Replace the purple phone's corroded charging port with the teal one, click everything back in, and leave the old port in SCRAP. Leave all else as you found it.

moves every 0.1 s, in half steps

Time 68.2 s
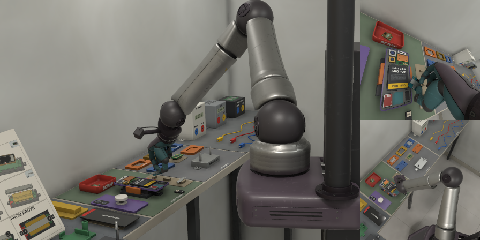C514 R477647677507600504452500587002t517534607i518558608m506545562r489542556l478542551e548529643

R502498466497444510500e556500498
R502498466497442510500e557504502
R501500468497444510500e553508505
R501500468497448508500e547510505
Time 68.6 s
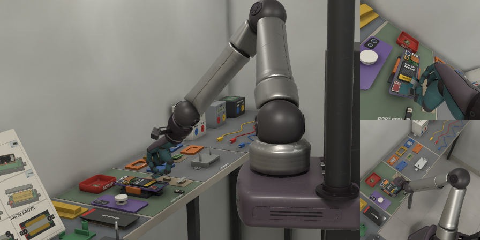C514 R476647672500600504426498568002t517534607i518558608m506545562r489542556l478542551e556529642

R501506472497454508500e539516508
R502516480499466506500e532528517
R501526488498478504500e525536526
R501522494
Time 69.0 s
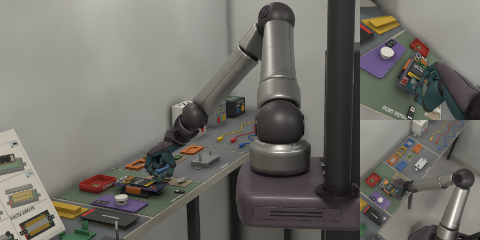C514 R476649668496600502414496550002t517534607i518558608m506545562r489542556l478542551e562533645

hold
hold
R500500498
hold
hold
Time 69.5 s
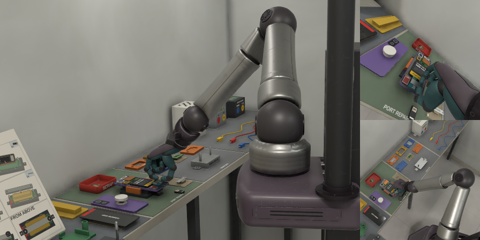C514 R476651668496600502413495549002t517534607i518558608m506545562r489542556l478542551e563535646

R502504500500502500500
R502512500500504500500
R502514500500506500500
R502514500
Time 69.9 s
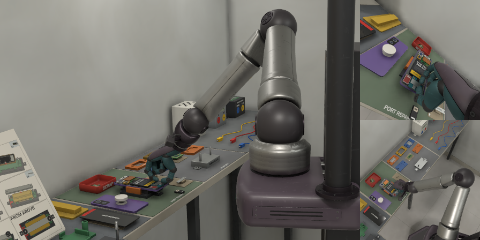C514 R476652668496600501414496551002t517534607i518558608m506545562r489542556l478542551e563537648

R502510500
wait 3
Rt500504498i500497499
Rt500501500i500499500
Rt500499500i500501500
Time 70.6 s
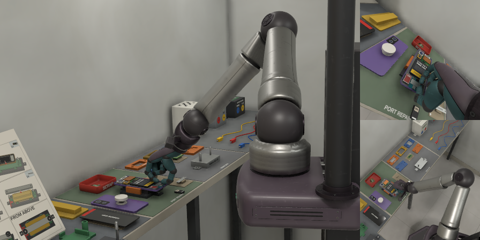C514 R476653668496600502414495551002t517534606i518558608m506545562r489542556l478542551e564538649

Rt500496500i500504500
hold
R500500498t500498500
R500496498i499502501
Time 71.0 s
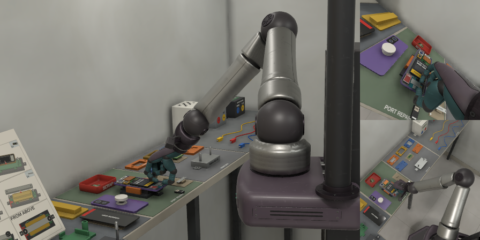C514 R477653668496600502414496551007t517531606i519560607m506545562r489542556l478542551e564538649

R496484498
R494476497502500504500
R483478494507500511500i500501500m500499503r500499502l500499501
R477486494512500517500i500501500m500499506r501497503l501497503
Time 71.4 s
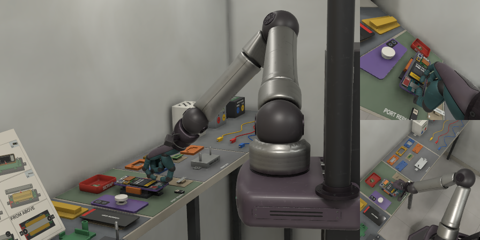C514 R475651668494600503414493551007t517531606i518562608m506545563r490542556l478542551e565538648

R476496497514500519500r500498506l500499504
R480500498512500517500m500500506r500499504l501499503
R488506497m500500506r500500503l501500506e541568522
R494508497505500508500m500500502r500500502e526548515
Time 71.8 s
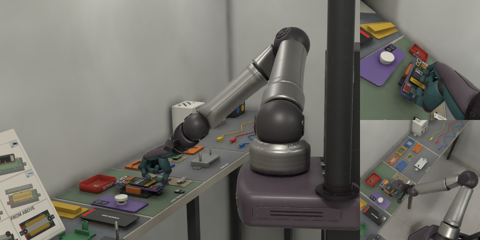C514 R471651668485598509415482550007t517531606i518562608m506544572r490540562l479539557e573550653

R498510498m500500502r500500502e515534510
R498508498m500500502r500500502
R500508498m500500502r500500502
R500508498m500500502r500500502
